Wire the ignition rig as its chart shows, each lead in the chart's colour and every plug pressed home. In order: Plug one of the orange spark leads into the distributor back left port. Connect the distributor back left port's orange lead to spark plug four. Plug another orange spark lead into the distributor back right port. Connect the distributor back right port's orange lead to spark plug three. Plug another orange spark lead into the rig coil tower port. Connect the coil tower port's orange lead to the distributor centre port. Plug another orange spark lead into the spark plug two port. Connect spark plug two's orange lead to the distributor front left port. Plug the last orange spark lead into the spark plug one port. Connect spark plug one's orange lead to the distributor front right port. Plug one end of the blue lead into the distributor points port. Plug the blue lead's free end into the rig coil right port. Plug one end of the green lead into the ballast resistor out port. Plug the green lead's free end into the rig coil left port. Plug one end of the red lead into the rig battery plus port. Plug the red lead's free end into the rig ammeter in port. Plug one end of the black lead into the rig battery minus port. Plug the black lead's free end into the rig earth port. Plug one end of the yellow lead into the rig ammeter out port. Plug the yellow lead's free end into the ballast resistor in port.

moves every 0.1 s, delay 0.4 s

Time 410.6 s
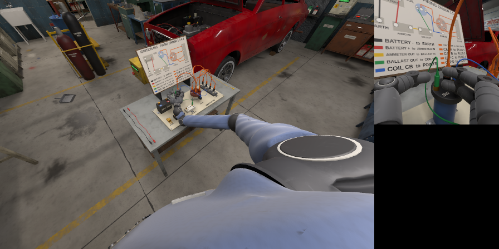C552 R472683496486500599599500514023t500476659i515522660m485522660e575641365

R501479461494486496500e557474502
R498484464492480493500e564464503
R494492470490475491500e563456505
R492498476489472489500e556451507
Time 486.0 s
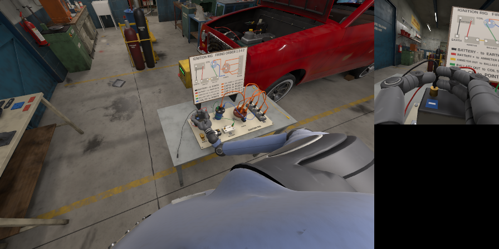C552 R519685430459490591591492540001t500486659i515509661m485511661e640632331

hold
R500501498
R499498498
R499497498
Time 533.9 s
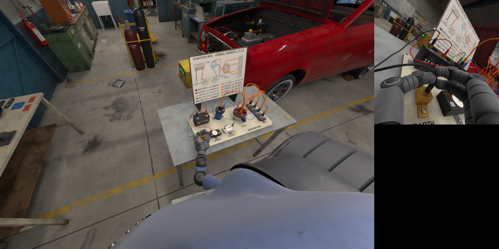C552 R529702396510500599583445491000t500488657i515503658m485507660e606678250

Ri500491495
hold
hold
hold
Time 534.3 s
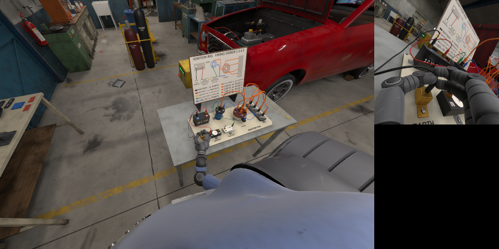C552 R529702396510500599583445491000t500489657i515502657m485507660e606678250

hold
R499501499
R499503499
R499504498
R499505498
R499506498
R499507498
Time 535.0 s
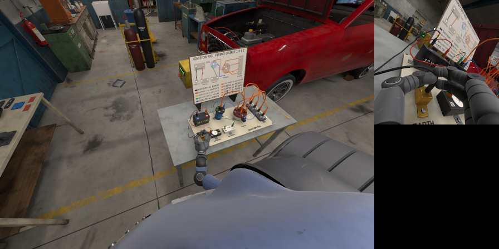C552 R529702396510500599583445491000t500489657i515502658m485507660e606677250

hold
R500507498
hold
hold
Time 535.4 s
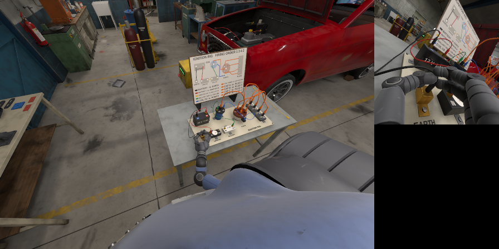C552 R530703396511500599583445491000t500490657i515502658m485508660e606678250

hold
R500502499
R500497499
hold
R499498499
R499498498
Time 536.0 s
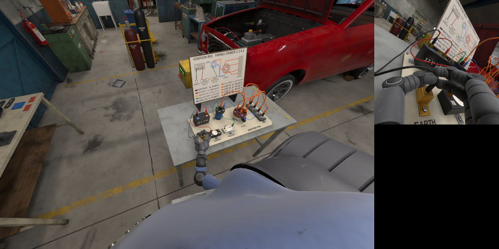C552 R530703396511501599583445491000t500490657i515502658m485508661e606678250

hold
hold
hold
Rt500511493i500493495m500487492
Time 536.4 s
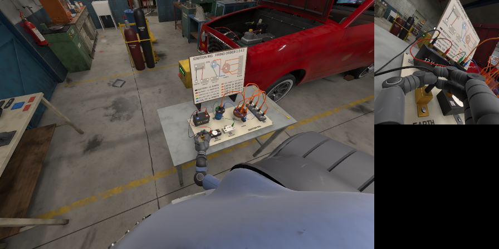C552 R530703396511501599583445492000t500490657i515502658m485507660e606678249

R500499498t500502497i500504499m500498496
R500499498499499500500t500491501i500516502m500510499
Rt500487502i500519502m500512499
R500499499500500500500t500486503i500519503m500514501
R500499499i500509501m500508501
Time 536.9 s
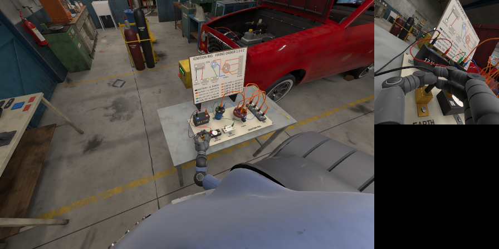C552 R530703395510500599583445491000t500490657i515502658m485507660e606677249

Rt500498501i500503501
R499498497t500501500
R498494488i500499500
R500489478500499500500e512493489
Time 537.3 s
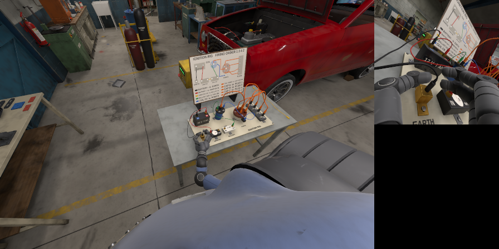C552 R530703395510501600583445492022t500477659i515521660m485520660e607677249

R512485473499495503500e538479488
R527484475499490507500e563463490
R539487487498485509500e575451486
R544490501497483510500e571447483
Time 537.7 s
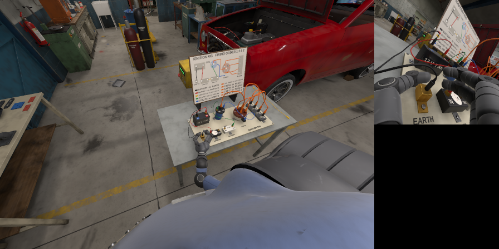C552 R529702392510501600583445492023t500476659i515522660m485522660e607677247

R544493511497482510500e564446487
R539495514497482509500e554450494
R525496511497488506500e535466499
R509498504e515485501
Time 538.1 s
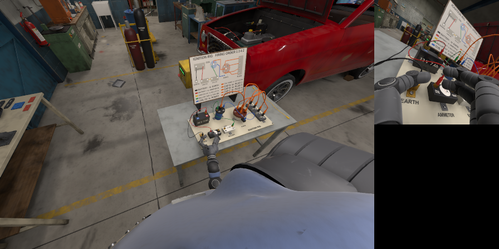C552 R541696385494504600588453507023t500476659i515522660m485522660e628664242

R500499501500499500500e504496501
hold
hold
hold
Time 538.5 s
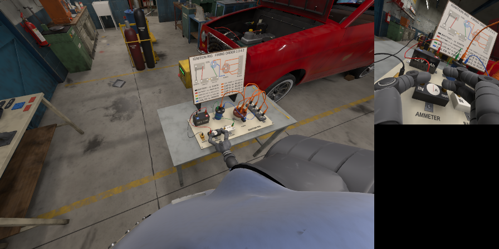C552 R552695389474507596589464527023t500477659i515522660m485522660e648646238

hold
hold
R500499500
hold
hold
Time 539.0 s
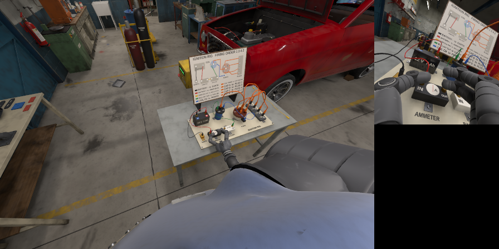C552 R553695390474507596589464527023t500477659i515522660m485522660e649645238

hold
B500499500
B500493497
B499486493
B497478488
B496470485
B495464482
